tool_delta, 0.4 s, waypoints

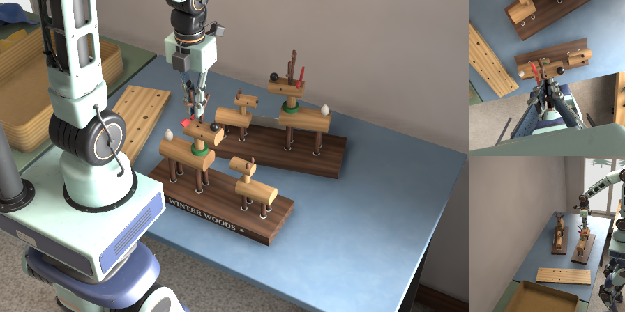R -108 904 1143, 0 100 -2, 88 -1 -48, 7. Base. Camera 1208, -1 68 73, 100 2 0

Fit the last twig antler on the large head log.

R500499516500501502493 B500500500
